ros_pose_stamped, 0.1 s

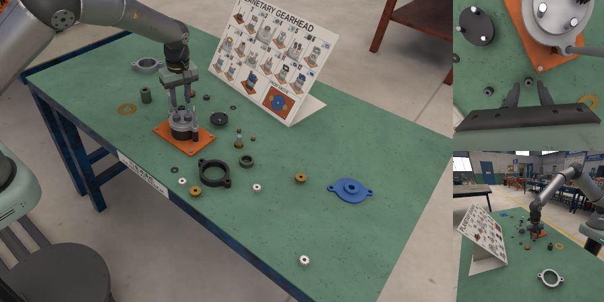R 600 -136 858, 0 0 -100, -94 35 0, 36. Base. Camera 13 -798 1509, 55 44 -71, 64 -77 3
pose: {position: {x: 0.5996, y: -0.1363, z: 0.8580}, orientation: {x: 0.568, y: -0.823, z: -0.001, w: 0.002}}
gripper: {position: 0.0361}
base: {forward: 0.0000, left: 0.0000, turn_left: 0.000}

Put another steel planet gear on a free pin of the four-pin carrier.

pose: {position: {x: 0.5996, y: -0.1363, z: 0.8495}, orientation: {x: 0.569, y: -0.823, z: -0.001, w: 0.002}}
gripper: {position: 0.0261}
base: {forward: 0.0000, left: 0.0001, turn_left: 0.000}
